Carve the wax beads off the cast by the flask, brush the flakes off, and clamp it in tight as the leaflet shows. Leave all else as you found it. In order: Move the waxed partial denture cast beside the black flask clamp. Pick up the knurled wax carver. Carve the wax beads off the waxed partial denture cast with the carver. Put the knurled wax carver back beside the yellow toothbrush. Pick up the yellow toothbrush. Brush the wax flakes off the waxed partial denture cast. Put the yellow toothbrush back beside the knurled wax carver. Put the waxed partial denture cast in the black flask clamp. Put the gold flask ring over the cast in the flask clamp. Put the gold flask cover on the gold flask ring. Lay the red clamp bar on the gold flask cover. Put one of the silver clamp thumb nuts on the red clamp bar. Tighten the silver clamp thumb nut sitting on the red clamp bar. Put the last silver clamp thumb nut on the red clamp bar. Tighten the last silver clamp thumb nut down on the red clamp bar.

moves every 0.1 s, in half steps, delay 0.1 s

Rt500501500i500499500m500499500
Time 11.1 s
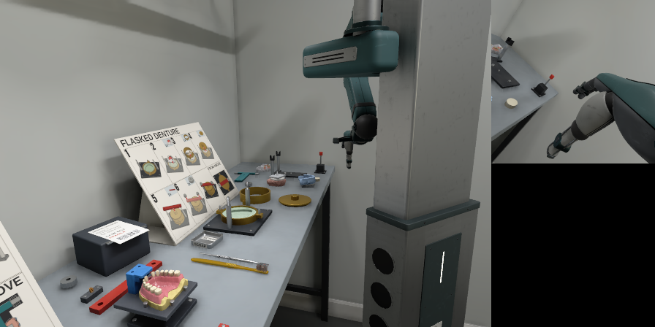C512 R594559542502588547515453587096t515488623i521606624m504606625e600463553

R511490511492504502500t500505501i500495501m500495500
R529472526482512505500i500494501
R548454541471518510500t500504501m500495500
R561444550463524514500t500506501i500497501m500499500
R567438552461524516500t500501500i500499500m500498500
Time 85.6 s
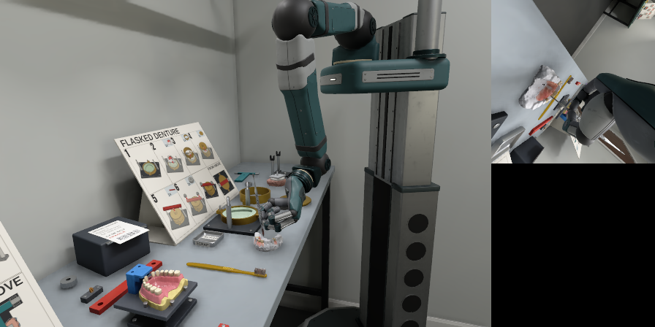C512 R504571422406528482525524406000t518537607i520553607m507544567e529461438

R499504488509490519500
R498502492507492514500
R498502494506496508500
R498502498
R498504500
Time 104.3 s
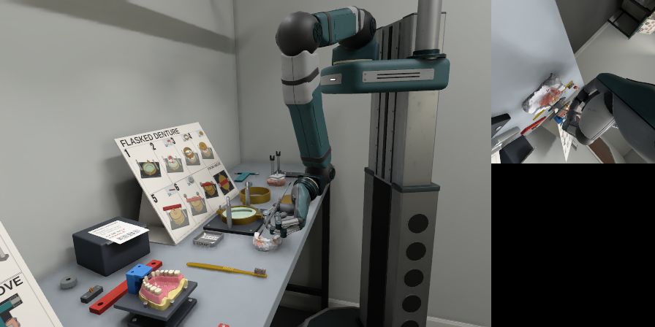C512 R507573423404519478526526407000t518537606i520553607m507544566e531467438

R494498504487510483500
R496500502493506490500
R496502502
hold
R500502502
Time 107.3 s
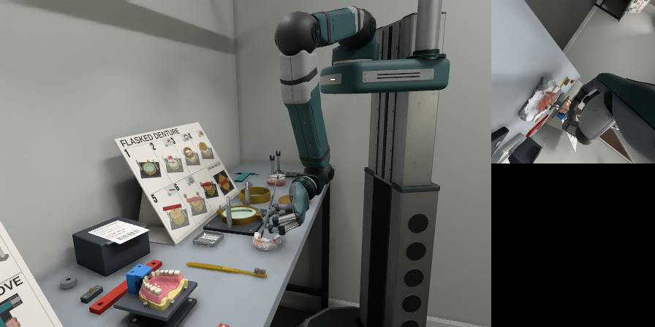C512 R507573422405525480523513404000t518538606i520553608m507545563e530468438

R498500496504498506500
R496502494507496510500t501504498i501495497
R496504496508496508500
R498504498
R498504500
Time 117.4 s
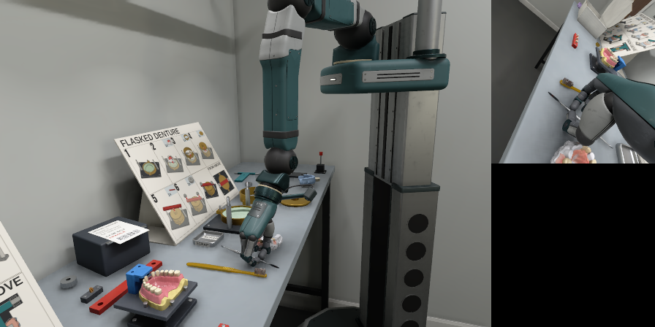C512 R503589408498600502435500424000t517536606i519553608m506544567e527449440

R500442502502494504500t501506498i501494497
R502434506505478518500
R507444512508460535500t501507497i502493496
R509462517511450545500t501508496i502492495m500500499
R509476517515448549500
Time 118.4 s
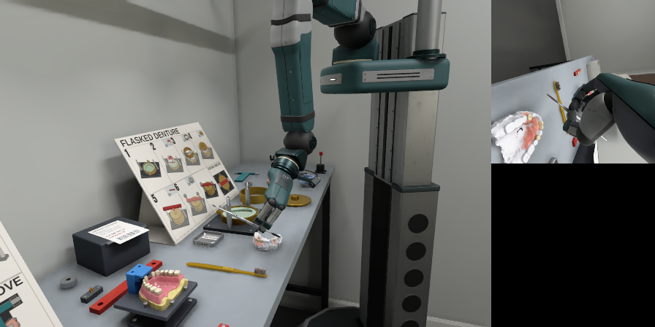C512 R504570415436577498498496400000t517536607i520553608m506544565e530441438

R507486520521462559500
R505486522520466561500t501510495m500501498
R505490520521470559500
R503500514516480541500i501491495m500500499
R502504506507492518500
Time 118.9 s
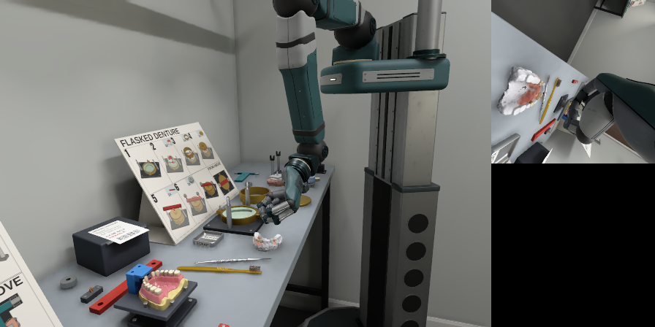C512 R504566419408536484525521406000t518540605i520550606m506545563e530452437

Rt501510495
Rt502511494
R500500500500500500500t501510494
Rt501505496i501498497m500499503
Rt500497499i499506500m500498507
Rt500493501i498511502m500499507
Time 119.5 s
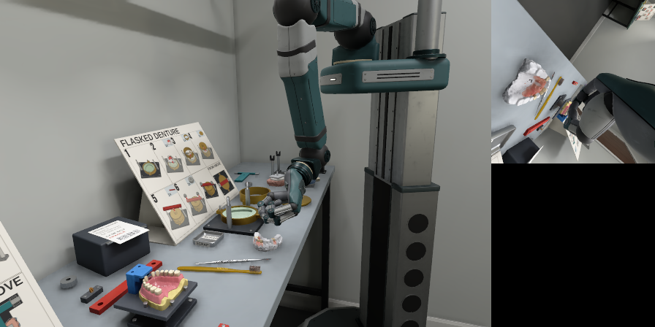C512 R504566420407532482526524406000t518540605i520551606m506544565e530453437

Rm500500506
Ri499505501m500500505
hold
hold
R498502498497506488500t500498500i499503500
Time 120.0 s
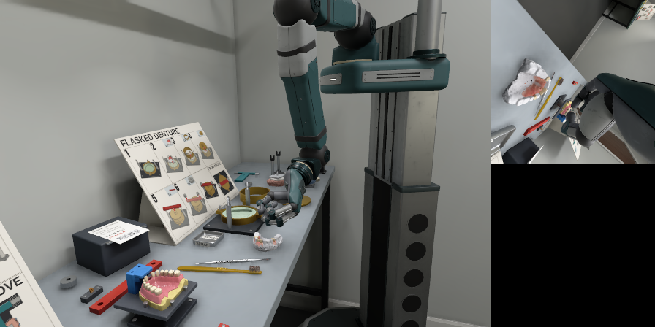C512 R504566420407532482526524406004t518533606i518561608m506543574e530453437

R494504492493512476500t500497500i499504500
R491508487490518465500
R487510485488522459500
R487512485486526457500
R487512485487528455500
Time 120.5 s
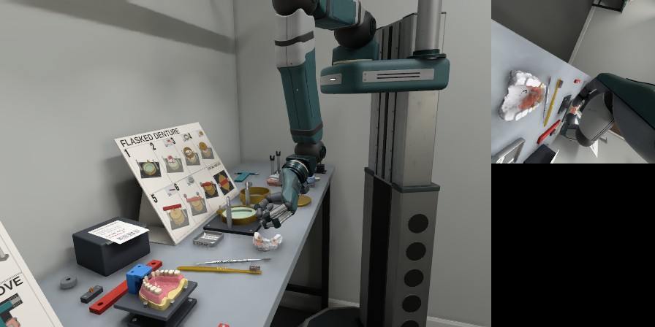C512 R502569417417555492517510402008t518531606i517564608m506543574e529446438

R487512485489530455500
R487512483488530457500
R487512485488532459500
R485514485490534459500
R485514485490534461500
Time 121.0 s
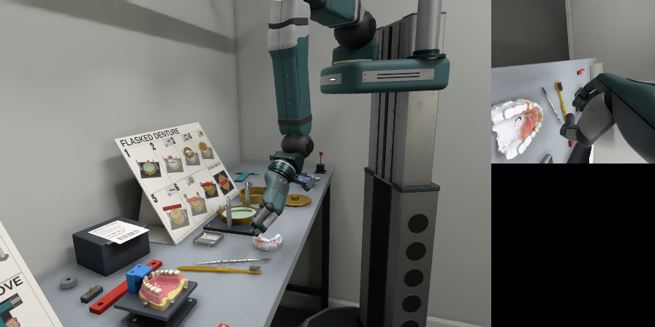C512 R500574414444583504489497401008t518531606i517565608m506543574e528440440

R485512485490536461500
R485514485490536463500
R487516487492536465500
R490524491496528474500
R494528494497518484500
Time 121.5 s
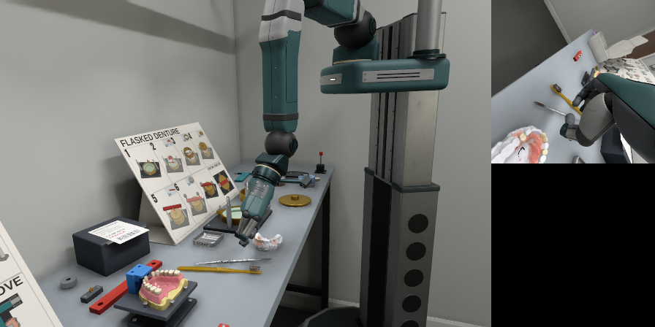C512 R497578410477597510457499410008t518531606i517565608m506543574e526440442

R498518496
hold
R500500500500500500500
hold
hold
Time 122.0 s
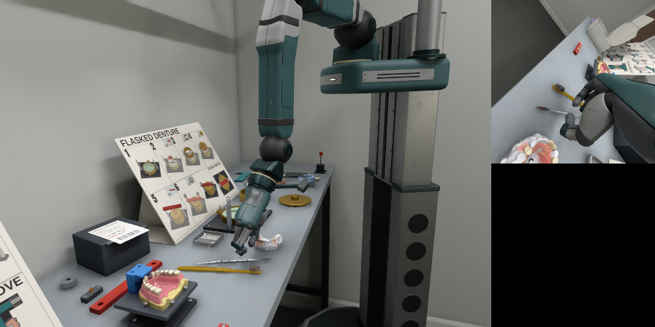C512 R497582410483598510452500412008t518531606i517565608m506543574e526443442

R500516500
R500532500
R500536500
R500528500
hold
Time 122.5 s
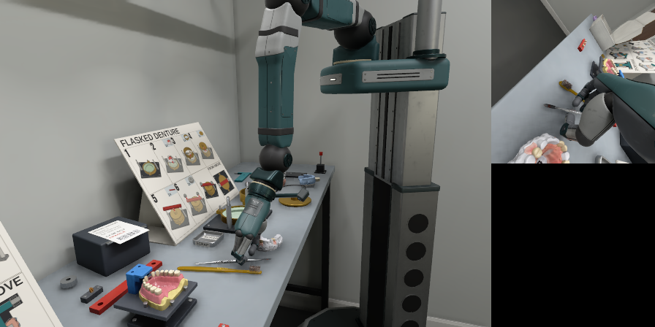C512 R497589410483598510452500412008t518531606i517565608m506543574e526449441

hold
R500502502
hold
Rt500505500i501496500
hold
hold
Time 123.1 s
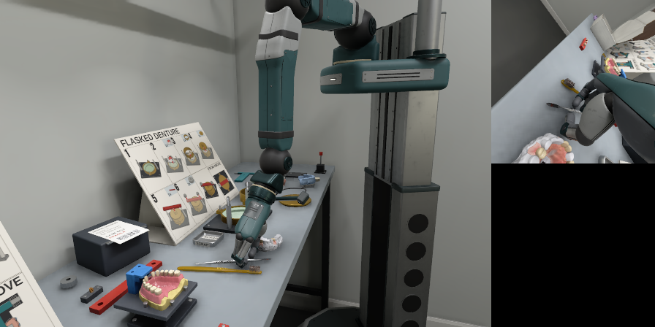C512 R497589410482598510452500412004t518534606i518562607m506543574e526449441

Ri500497501
Ri500497501
Rt500501500i500497501
Rt500502500i500496500
Rt500503500i500496500
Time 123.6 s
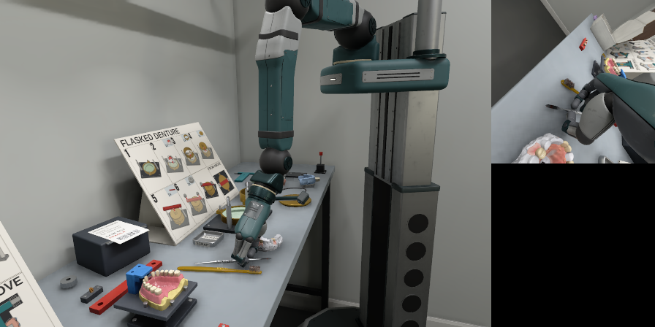C512 R496589410482598510452500412000t518536607i518557608m506543574e526449441

Rt500499499i500500499
Rt500501498i500499498m500500498
Rm500500497
R500500500t501502499i501497499m500500497
Rm500500497
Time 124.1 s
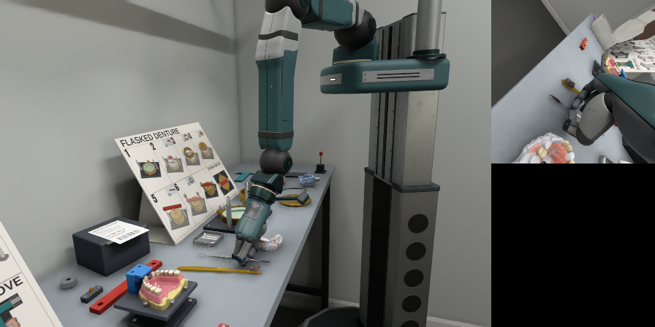C512 R497589410483598510452500412000t518537605i519556606m506544571e526450441

Rm500500497
Rm500500497
Rm500500497
Rm500500497
R502500500
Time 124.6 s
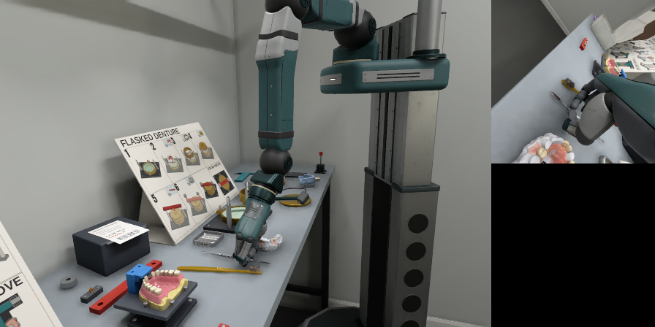C512 R497589410483598510452500412000t518537605i519555607m506544566e526449441

R510500497498502498500i500498500m500501498
R520500493496506494500
R524502493494510492500t500501500
R524502493493512490500m500500501
R516502497493516488500m500499502
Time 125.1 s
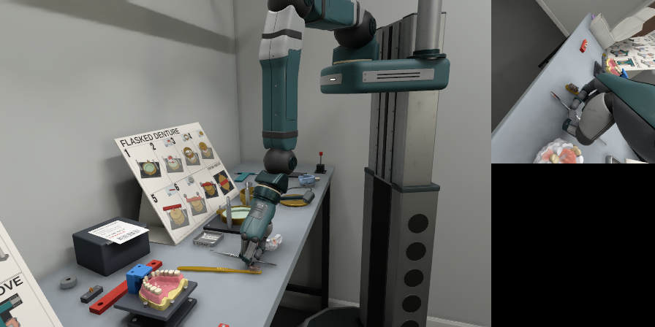C512 R502589408489599507446500416000t518537605i519555607m506545565e527449439

R508502498493518488500t500501500
R504502500493518490500m500500502
R502502500492514492500i500498499m500500501
R500502500496508496500t500502500i500497499
Rm500500499
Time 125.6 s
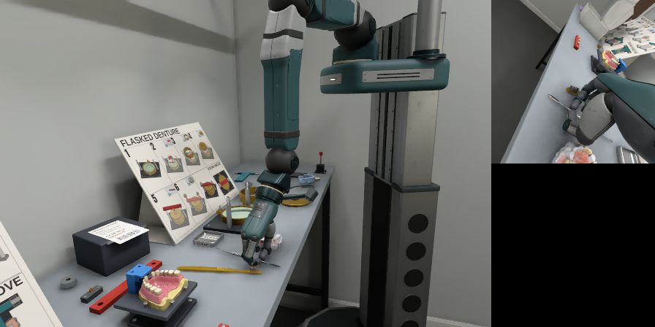C512 R503589408498600502436500423000t517537605i519555607m506544567e527449439

Rm500501498
Rt501503499i501497498
Ri501496498
Rt501506497i501494496m500500499
Rm500500498
hold
Ri501493496
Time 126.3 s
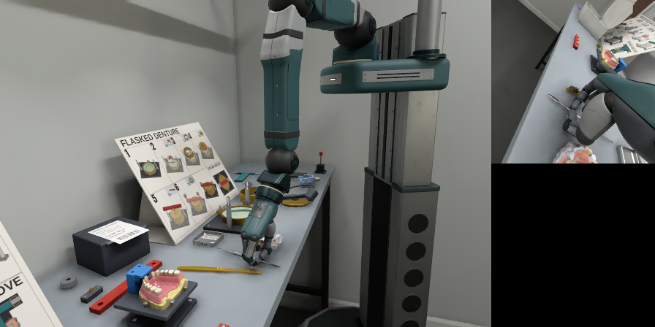C512 R503589408498600502436500423000t517537605i519555607m507545563e527449439

Rm500500499
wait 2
R500498502
R500494502
R498488500t501505498i501494496
R498482500t501503499i501496498
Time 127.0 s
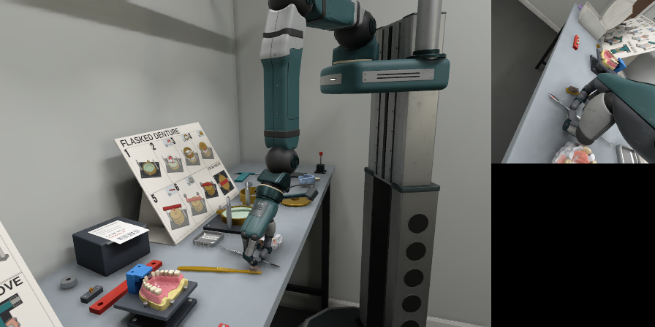C512 R503588408498600502436500423000t518537606i519555608m507545563e527448440

R500480500i500497498m500500501
R500482500t500503499i501497498
R500488500m500500502
hold
hold
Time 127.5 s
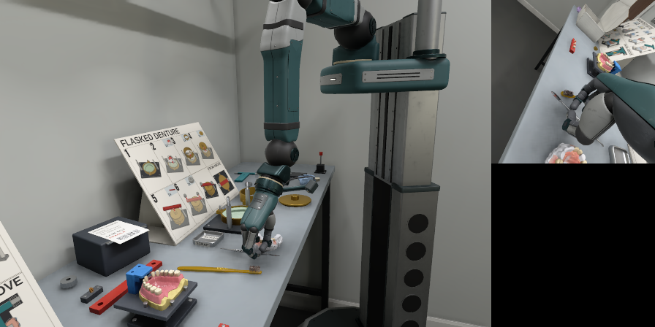C512 R503584408498600502436500423000t518537606i519554607m507545565e528444440

hold
R500510500
R500518500
R500520500
R500516500
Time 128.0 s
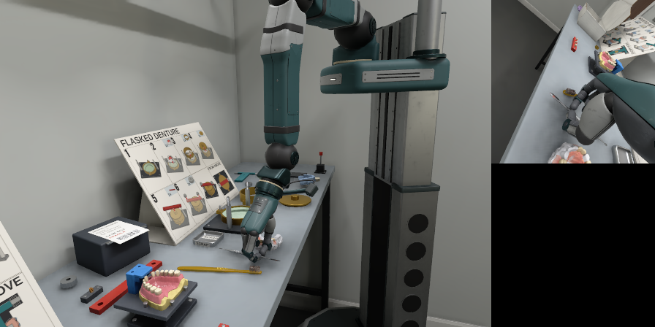C512 R503587408498600502436500423000t518537606i519554607m507545565e527447440

R500512502
R500506502
hold
R500502500
hold
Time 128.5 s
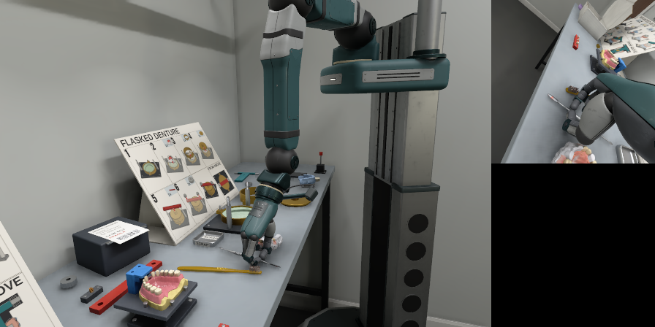C512 R503589408498600502436500423000t518537606i519554607m507545565e527449440

Rt500504498
Rt500506497i500496498
Rt501509496i501493497
Rt502511494i502491495m500500499
Rt502513493i502490494
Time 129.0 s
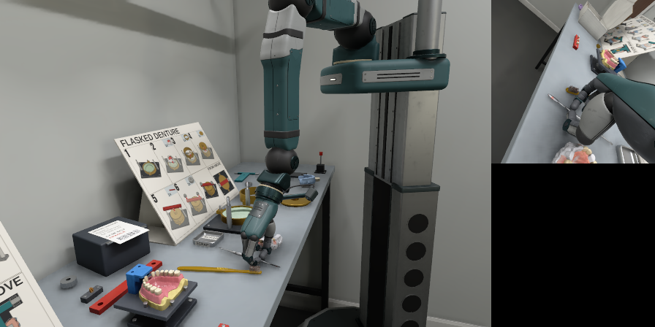C512 R503589408498600502436500423000t518537606i521554607m507545565e527449440

Ri500489493m500500498
Rt502513492
hold
hold
R500498500
R500494500
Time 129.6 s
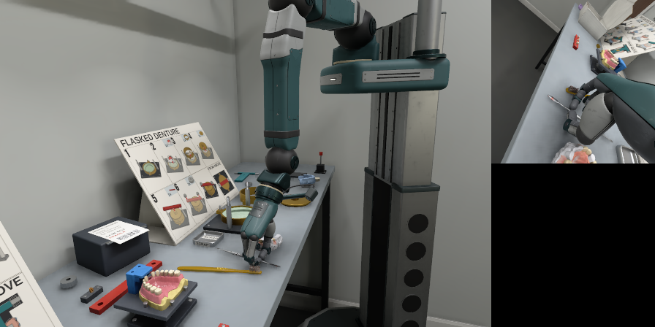C512 R503589408498600502436500423000t517538607i520554607m507545563e527449440

R500488500t503511493i501490494
R500482500t503507496i500494497
R500480500t503506496i501496497
R500482500i501496498
R500488500
